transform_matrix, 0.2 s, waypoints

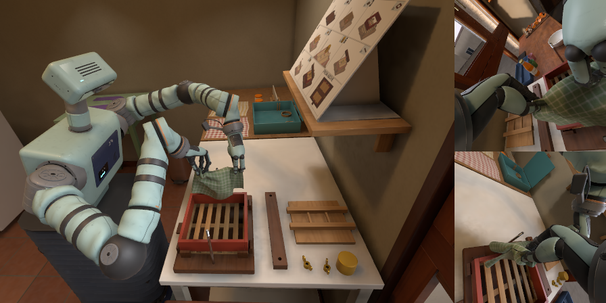R 480 -84 993, 0 0 -100, 81 59 0, 0, tips 11 33 106, 17 45 106, 4 47 106. L 600 -86 993, 0 0 -100, -34 94 0, 0, tips 13 -30 105, 20 -41 105, 4 -39 104. Base. Camera 633 -679 1455, -8 83 -55, 100 4 -8
right matrix: -0.592 0.806 0.000 0.480 0.806 0.592 0.003 -0.084 0.003 0.002 -1.000 0.993; gripper: 0.000; thumb: 0.011 0.033 0.106; index: 0.017 0.045 0.106; middle: 0.004 0.047 0.106
left matrix: -0.939 -0.344 0.003 0.600 -0.344 0.939 0.001 -0.086 -0.003 0.000 -1.000 0.993; gripper: 0.000; thumb: 0.013 -0.030 0.105; index: 0.020 -0.041 0.105; middle: 0.004 -0.039 0.104
base: 0.000 0.000 0.000

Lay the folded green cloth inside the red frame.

right matrix: -0.590 0.808 0.001 0.480 0.808 0.590 0.001 -0.100 0.001 0.001 -1.000 0.965; thumb: 0.015 0.053 0.099; index: 0.016 0.030 0.100; middle: 0.004 0.041 0.103
left matrix: -0.939 -0.345 0.004 0.601 -0.345 0.939 0.001 -0.100 -0.004 0.000 -1.000 0.966; thumb: 0.014 -0.048 0.099; index: 0.016 -0.030 0.100; middle: 0.004 -0.036 0.103
